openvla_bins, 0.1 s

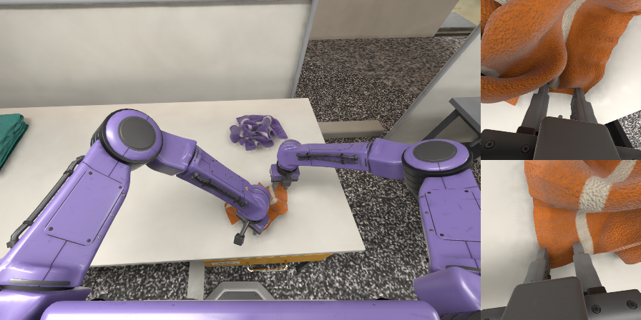R 156 102 821, 0 58 81, -100 4 -3, 33. L 38 232 725, 0 58 82, 77 52 -36, 32. Base. Head 0 54. Camera 1523, 0 -58 -81

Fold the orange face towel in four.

127 128 128 128 129 128 80 128 126 123 128 128 128 87 128 128 128 128 128
